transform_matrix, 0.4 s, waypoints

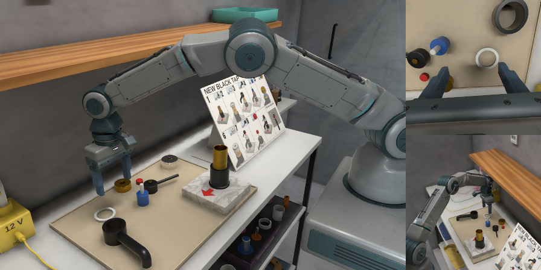R 630 338 907, 0 -1 -100, 0 100 -1, 79. Base. Camera 38 789 1378, 52 -74 -43, -82 -57 0
matrix: -1.000 0.002 -0.001 0.630 0.002 1.000 -0.008 0.338 0.001 -0.008 -1.000 0.907; gripper: 0.079
base: 0.000 0.000 0.000

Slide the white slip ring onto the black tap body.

matrix: -1.000 0.001 0.005 0.652 0.001 1.000 -0.003 0.368 -0.005 -0.003 -1.000 0.879
base: 0.000 0.000 -0.001
